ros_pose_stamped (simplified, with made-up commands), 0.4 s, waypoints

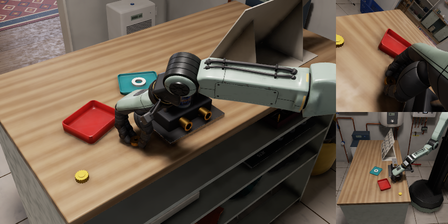R 649 189 20, -1 0 -100, 100 -6 0, 19, tips 19 37 148, 31 73 150, 8 76 150, -13 52 67. Camera 208 685 628, 45 -64 -62, -81 -58 2
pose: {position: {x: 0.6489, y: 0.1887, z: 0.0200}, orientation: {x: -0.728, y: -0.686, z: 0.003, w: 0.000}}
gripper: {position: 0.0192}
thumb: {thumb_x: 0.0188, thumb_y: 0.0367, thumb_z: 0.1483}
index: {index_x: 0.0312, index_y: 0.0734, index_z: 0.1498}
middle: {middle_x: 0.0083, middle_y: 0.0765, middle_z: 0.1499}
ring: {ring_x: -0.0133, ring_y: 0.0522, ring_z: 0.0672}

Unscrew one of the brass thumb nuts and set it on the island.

pose: {position: {x: 0.6484, y: 0.1885, z: 0.0200}, orientation: {x: -0.727, y: -0.686, z: 0.003, w: -0.001}}
gripper: {position: 0.0211}
thumb: {thumb_x: 0.0189, thumb_y: 0.0356, thumb_z: 0.1483}
index: {index_x: 0.0311, index_y: 0.0746, index_z: 0.1498}
middle: {middle_x: 0.0080, middle_y: 0.0774, middle_z: 0.1498}
ring: {ring_x: -0.0133, ring_y: 0.0523, ring_z: 0.0672}
